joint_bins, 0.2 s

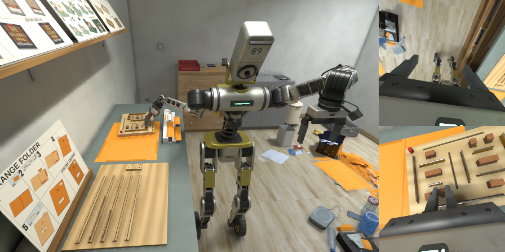R joints -52 -11 118 78 -104 68 -44, -352 -541 907, 7 -64 -77, -100 -10 -1, 17. L joints 130 30 -110 81 -56 97 -133, 464 156 1226, 0 0 -100, 0 -100 0, 110. Torso joints 465. Base. Camera 1030 -352 1603, -87 9 -48, 9 100 2

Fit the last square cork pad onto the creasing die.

124 131 120 125 120 131 136 0 128 128 128 128 128 128 128 255 128 128 128 128
